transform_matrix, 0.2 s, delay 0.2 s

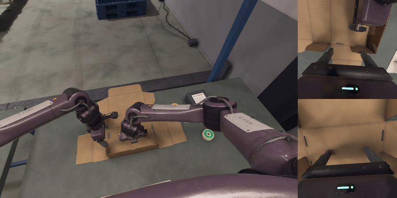R 441 -7 17, 21 0 -98, 0 -100 0, 109. L 453 131 86, -2 -5 -100, -100 0 2, 90. Base. Head -13 53. Camera 125 -17 765, 58 -13 -80, -22 -97 0
right matrix: 0.977 -0.004 0.214 0.441 -0.004 -1.000 -0.003 -0.007 0.214 0.002 -0.977 0.017; gripper: 0.109
left matrix: -0.001 -1.000 -0.016 0.453 -0.999 0.002 -0.054 0.131 0.054 0.016 -0.998 0.086; gripper: 0.090
base: 0.000 0.000 0.000
head: -0.226 0.926

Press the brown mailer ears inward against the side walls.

right matrix: 0.978 -0.001 0.210 0.439 0.005 -1.000 -0.028 -0.009 0.210 0.029 -0.977 0.007; gripper: 0.110
left matrix: -0.003 -1.000 -0.002 0.426 -0.999 0.003 -0.053 0.132 0.053 0.001 -0.999 0.092
